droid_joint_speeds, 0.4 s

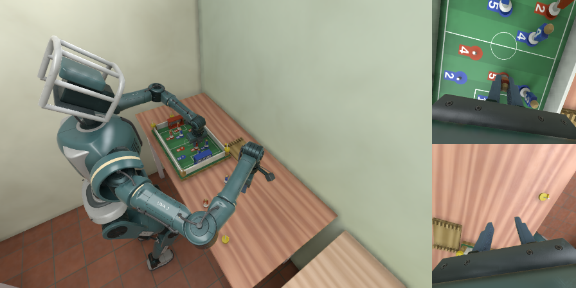R joints 90 67 -81 94 -89 99 -96, 461 -389 208, 0 0 -100, -84 -54 0, 46. L joints 85 14 -102 85 82 -90 163, 460 61 60, 0 24 -97, 100 0 0, 14. Torso joints 388. Base. Camera 100 -703 925, 38 58 -72, 84 -54 1

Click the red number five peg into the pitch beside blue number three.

[0.00, 0.00, 0.00, 0.00, 0.00, 0.00, 0.00, 0.58, 0.00, -0.01, -0.01, -0.01, 0.00, -0.01, 0.00, 0.78, 0.000, 0.000, 0.000, 0.000]
